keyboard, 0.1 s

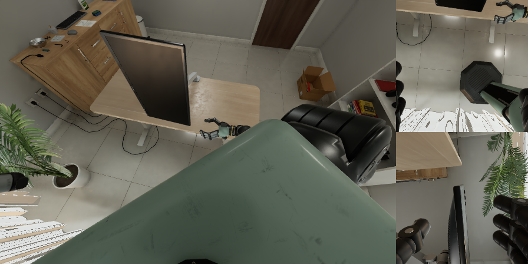R 42 687 396, -94 22 27, -28 0 -96, 72, tips 0 -46 145, 23 43 147, 0 43 147, -23 43 147. L -263 136 31, 10 91 40, 98 -1 -22, 126, tips 0 76 145, 23 -74 147, 0 -74 147, -23 -74 147. Camera 1635, 0 88 47, 100 0 0

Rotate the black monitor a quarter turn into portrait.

R> d4 f4 s7 k1 l3
